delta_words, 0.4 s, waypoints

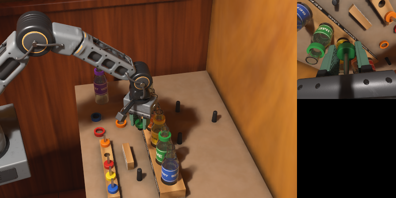R -28 968 1077, 0 100 0, -91 0 42, 33. Base. Camera 1178, 0 63 78, 100 0 0

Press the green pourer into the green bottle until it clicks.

R right 68 up 41 near 15 cw 13 close 33 B500500500
